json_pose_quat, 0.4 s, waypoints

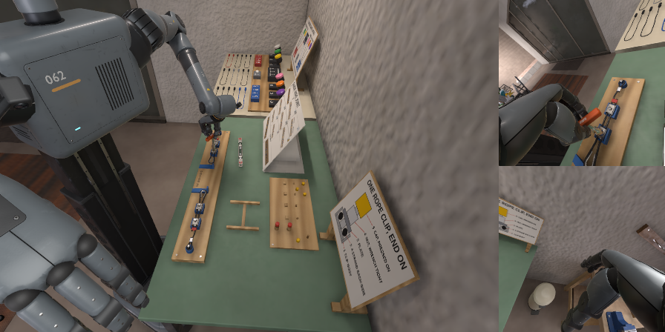R 477 -283 532, 0 0 -100, 100 0 0, 96, tips 17 -13 122, 29 106 123, 6 107 125, -18 107 121. L 99 435 133, 1 0 -100, 99 -15 1, 14, tips 16 -30 124, 25 -61 126, 6 -60 125, -14 -42 56. Base. Camera 671 -299 794, -34 65 -68, 88 47 2
{"right": {"position": [0.477, -0.283, 0.532], "rotation": [0.000, -0.707, -0.707, 0.000], "gripper": 0.096, "thumb": [0.017, -0.013, 0.122], "index": [0.029, 0.106, 0.123], "middle": [0.006, 0.107, 0.125], "ring": [-0.018, 0.107, 0.121]}, "left": {"position": [0.099, 0.435, 0.133], "rotation": [0.001, 0.758, 0.652, 0.005], "gripper": 0.014, "thumb": [0.016, -0.030, 0.124], "index": [0.025, -0.061, 0.126], "middle": [0.006, -0.060, 0.125], "ring": [-0.014, -0.042, 0.056]}, "base": [0.000, 0.000, 0.000]}

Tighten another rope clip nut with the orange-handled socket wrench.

{"left": {"position": [0.099, 0.435, 0.152], "rotation": [0.001, 0.723, 0.691, 0.005], "gripper": 0.030, "thumb": [0.017, -0.024, 0.124], "index": [0.026, -0.071, 0.125], "middle": [0.006, -0.069, 0.125], "ring": [-0.013, -0.041, 0.063]}}
